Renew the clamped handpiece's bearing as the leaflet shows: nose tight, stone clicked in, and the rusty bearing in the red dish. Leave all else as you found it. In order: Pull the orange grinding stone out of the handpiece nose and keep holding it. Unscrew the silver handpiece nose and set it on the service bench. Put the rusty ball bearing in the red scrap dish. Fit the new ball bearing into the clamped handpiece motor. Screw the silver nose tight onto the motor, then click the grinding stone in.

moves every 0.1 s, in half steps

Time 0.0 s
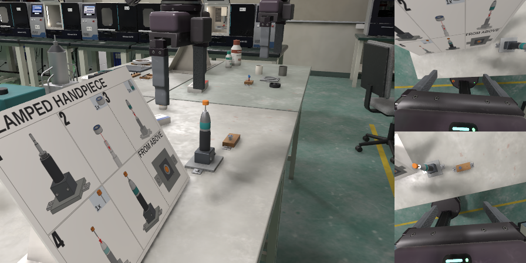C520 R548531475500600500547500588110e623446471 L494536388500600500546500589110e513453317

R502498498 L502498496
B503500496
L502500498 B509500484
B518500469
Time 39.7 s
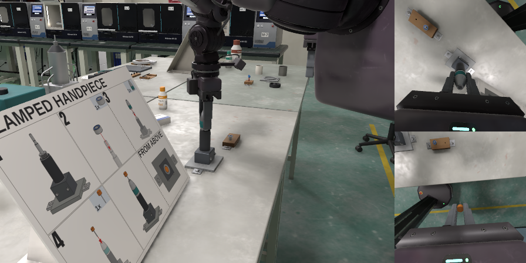C520 R580548492500600499534500594015e652464490 L505573456500600500533500406025e470477397

L498500496500392500500e504496504
L498500496500392500500e504496504
L498500496500392500500e500504502
L498500496500392500500e502498502
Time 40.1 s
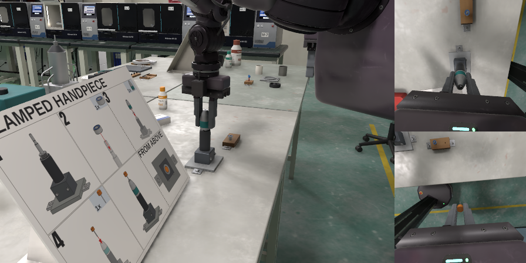C520 R580548492500600499534500594015e652464490 L505573456500600500592500461025e470477397

L498500496500392500500
L498500496500394500500e498514502
L498500496500392500500e500506502
L498500496500416500510e504494504
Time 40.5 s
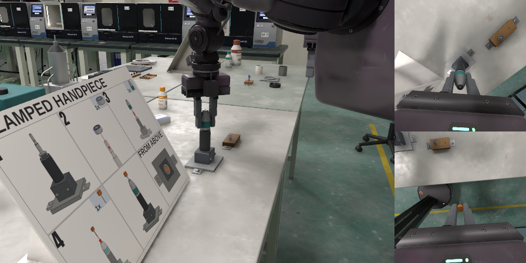C520 R580548492500600499534500594015e652464490 L505573456500600500592500539025e469478397

L498500496500462500500
hold
hold
hold
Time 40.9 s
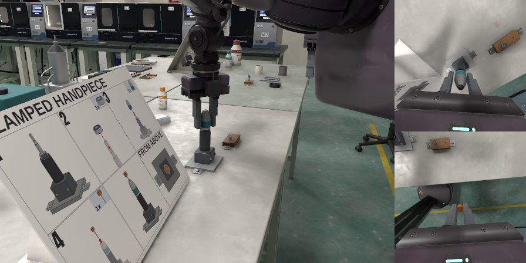C520 R580548492500600499534500594015e652464490 L505574456500600500588500548035e470478397

hold
L502498498500524500500
L502498498500568502500
L500498498500598500500e510476505
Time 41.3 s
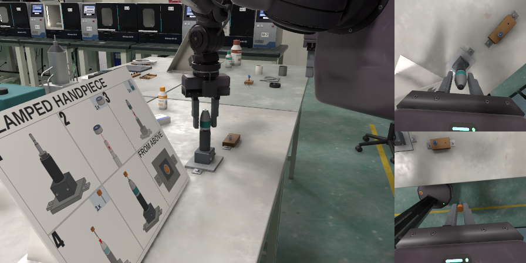C520 R580548492500600499534500594015e652464490 L505574456500600499599500515035e470477397

L500498498500606500500
L500498496500608500500
L500500496500606500500e512476505
L500498498502606500500
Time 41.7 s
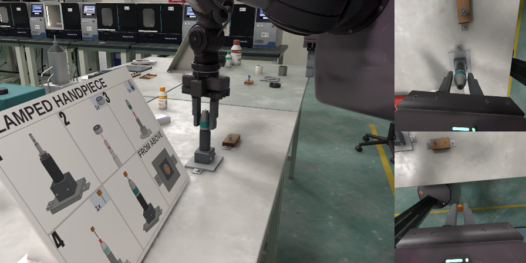C520 R580548492500600499534500594015e652464490 L505574456500600500579500438035e472471398

L500498498500606500500
L500498498500606500500e515476509
L498498498500606500500
L500500496500608500500
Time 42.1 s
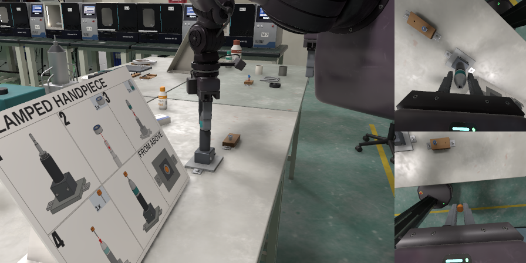C520 R580548492500600499534500594015e652464490 L505573456500600500518500402035e475465399

L500500496500608500500e508494505
L500498498500582500500
L500498498500538500500
hold
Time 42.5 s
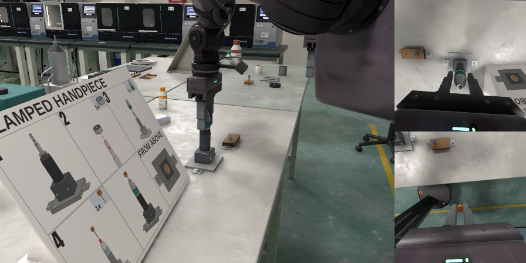C520 R580548492500600499534500594015e652464490 L505573456500600500461500408035e477464399

hold
L500500496502500500464
hold
hold
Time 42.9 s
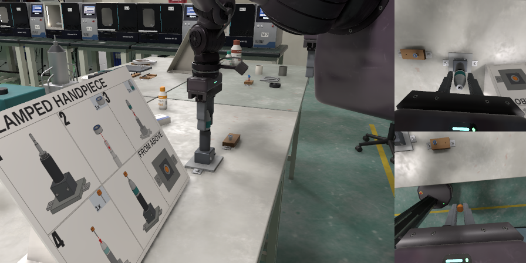C520 R580548492500600499534500594015e652464490 L505574456500600500461500408035e476464399

hold
hold
L498498496
L498498496500476500500
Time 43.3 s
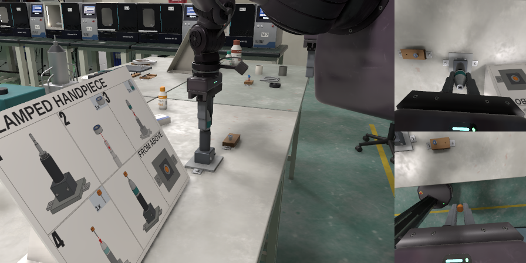C520 R580548492500600499534500594015e652464490 L505573456500600500463500407025e476464399

L498498496500438500500
L498498496500412500500
L498496496500402500500
L498496496500402500500e490520499
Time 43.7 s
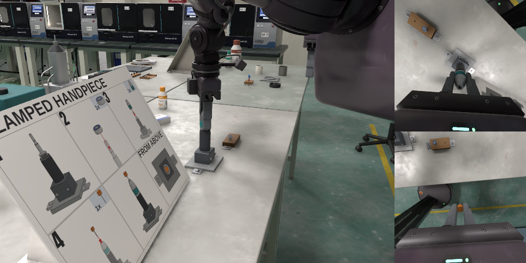C520 R580548492500600499534500594015e652464490 L505573456500600500519500402025e473469398

L498496496500404500500
L498496496500404500500
L498494496500402500500e492522499
L498494496500402500500
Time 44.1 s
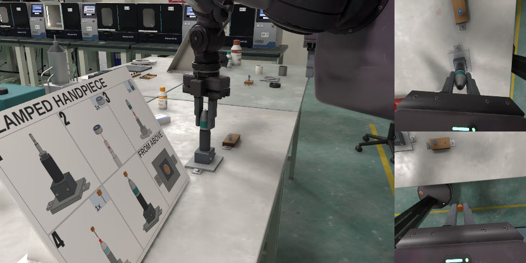C520 R580548492500600499534500594015e652464490 L505573456500600500586500449025e471473398

L498494496502404500500e494516498
L498494496502402500500
L498492496500402500500
L498492496500426500500
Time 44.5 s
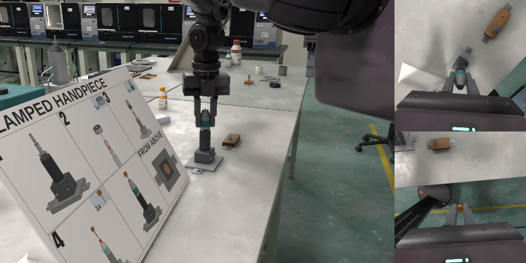C520 R580548492500600499534500594015e652464490 L505573456500600500598500519025e469478397

L500496498500466500500
L500500498
hold
hold
L500482496e506476500
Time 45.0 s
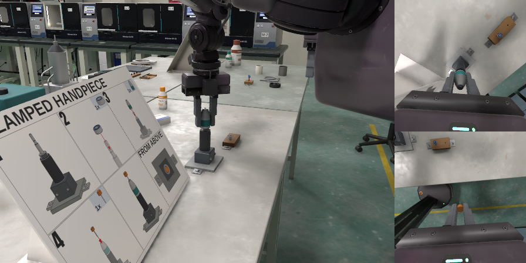C520 R580548492500600499534500594015e652464490 L505573456500600499596500527025e469479397

L500462496e510450495
L500434498e509454491
L494420500e503470486
L471450512
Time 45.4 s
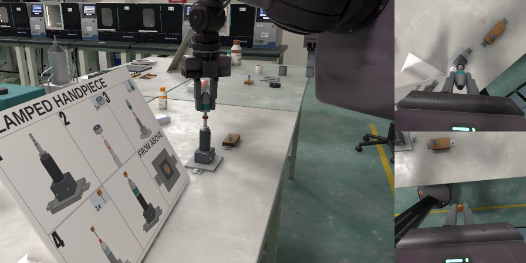C520 R580548492500600499534500594015e652464490 L505560456500600500596500527025e471470394

L448494524
L438540529
L439572532
L444586528
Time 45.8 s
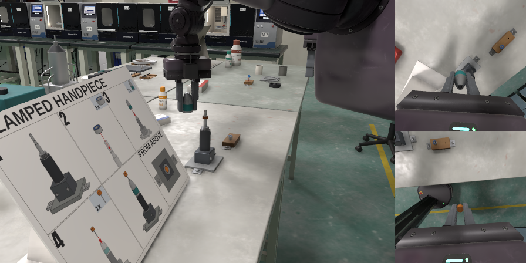C520 R580548492500600499534500594015e652464490 L492567463501600499596500527025e470474396

L450588524e504544526
L458592519e508546529
L465594515e510554531
L477582508e510548525
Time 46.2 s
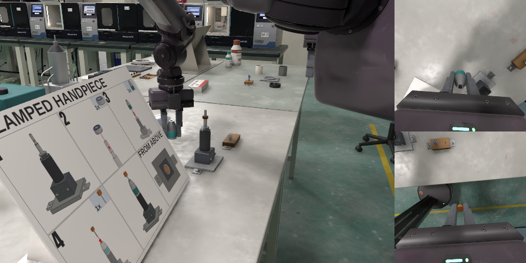C520 R580548492500600500534500594015e652464490 L482587468500600499596500527025e471485402

L490564503
L496542500
L500524498502500500514
L502510496
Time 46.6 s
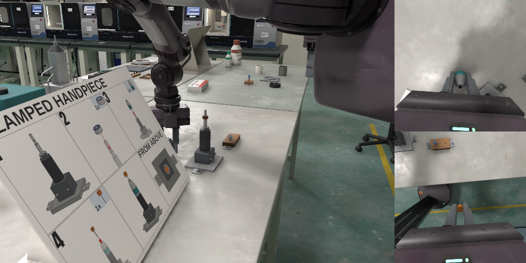C520 R580548492500600499534500594015e653465490 L481598469500600500596500527025e472491404

L502502496
hold
hold
hold
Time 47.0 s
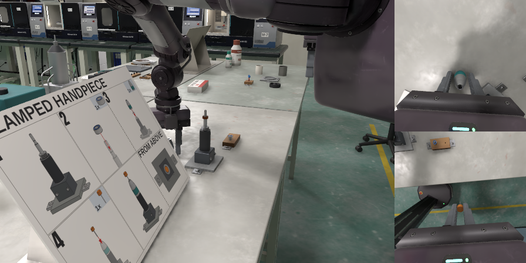C520 R580548492500600499534500594015e652465490 L481598468500600500596500527039e472491404

hold
hold
L500476496
L500452496
L506426494
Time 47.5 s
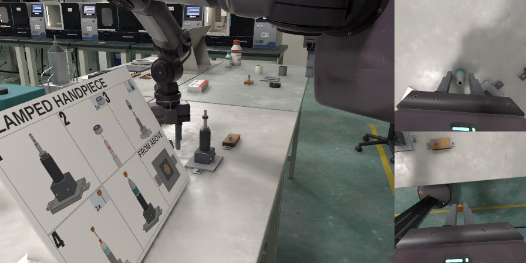C520 R580548492500600499534500594015e652465490 L481595468500600500596500527039e472488403

L515406491e497448486
L529402482e499444484
L546406473e499448480
L555414466e501454480
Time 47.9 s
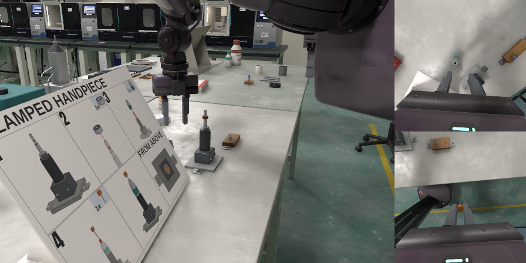C520 R580548492501600499534500594015e652464490 L488573465500600500596500527039e470476397

L561418466e509446485
L569432461e513450489
L573450461498500500490e513460493
L550500472e508490505
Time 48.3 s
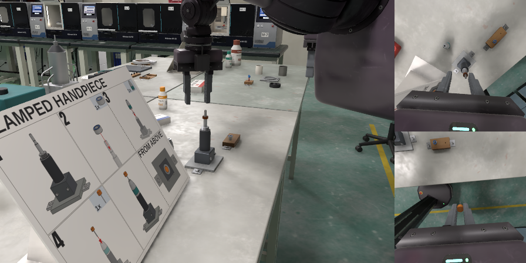C520 R580548492500600499534500594015e652464490 L502558457500600500596500527039e472465393

L523544486e501518516
L506556494e497524516
L498544498
L498522498
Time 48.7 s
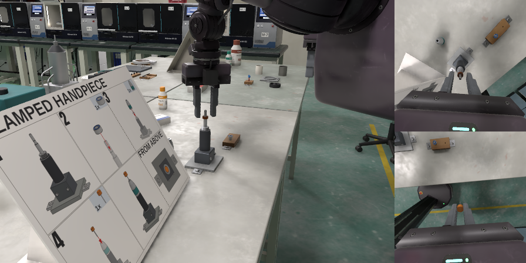C520 R580548492500600499534500594015e652464490 L505567456500600499596500527029e472469396

hold
L502498496
L502498496502500500470
hold
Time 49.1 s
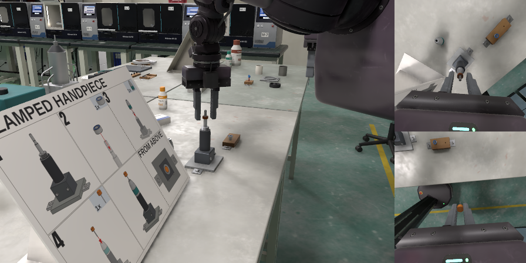C520 R580548492500600500534500594015e652464490 L506568456500600500596500527029e472470396

hold
hold
hold
hold
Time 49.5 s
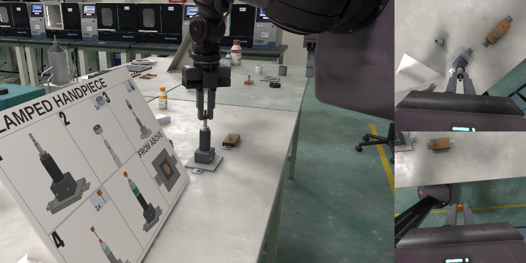C520 R580548492500600499534500594015e652464490 L505568456500600500596500527014e472470396

hold
hold
L498482498
L496464498
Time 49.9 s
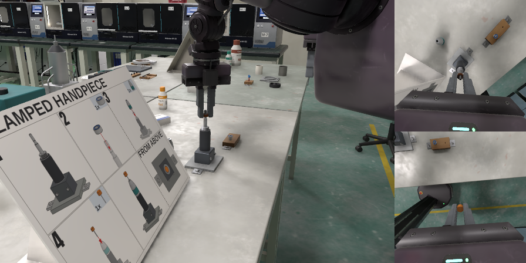C520 R580548492500600499534500594015e652464490 L505566456500600500596500527013e472469396

L482448499
L460440501
L430456503
L408480503498502500500e494492477
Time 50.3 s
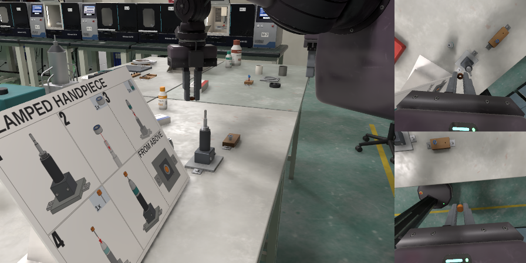C520 R580548492500600499534500594015e652464490 L494556457500600500596500527013e471465390

L399496507e493498483
L399502507e493504489
L400506501e494506494
L400506497
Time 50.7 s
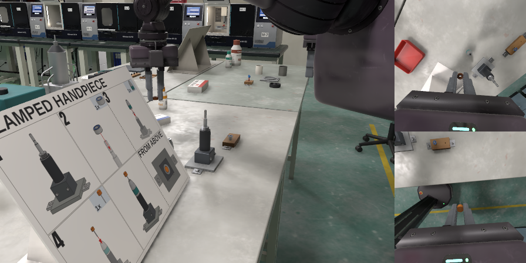C520 R580548492500600499534500594015e652464490 L474557458501600499597500526013e469465387

L401504489502502502500
L401506481
L404506473
L406506467e494506494
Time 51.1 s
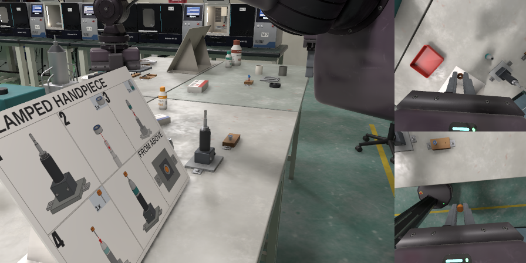C520 R580548492500600500534500594015e652464490 L452558455500600500597500525013e467467384

L409506459500502500500e496504494
L411508455e492514493
L415520456e488530497
L421534456e488538505
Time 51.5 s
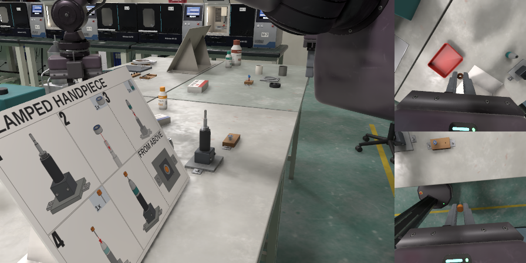C520 R580548492500600500534500594015e652464490 L432561445501600500597499524013e465470381

L435556463e485556507
L450576472500502502500
L467588480e493564518
L483586491e495568518
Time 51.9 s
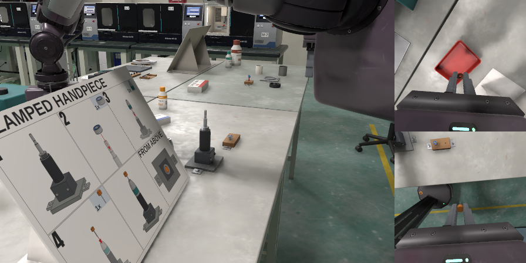C520 R580548492501600500534500594015e652464490 L419580439500600500597500523013e462483382

L494568496e497556516
L500546496
L504524496
hold
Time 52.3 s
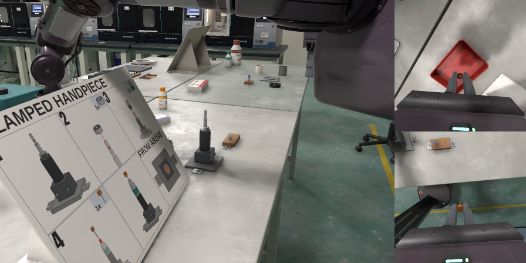C520 R580548492501600500534500594015e652464490 L418589438500600500597500523013e462491383

hold
hold
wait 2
L504496500
hold
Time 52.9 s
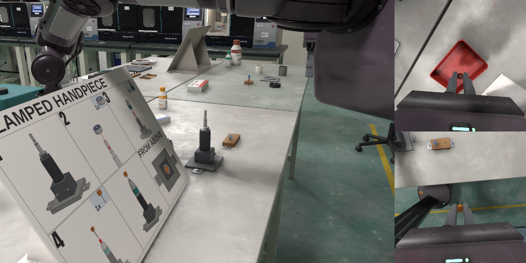C520 R580548492501600500534500594015e652464490 L419589439500600500597500523013e462491383

hold
hold
L504520498
L504540498
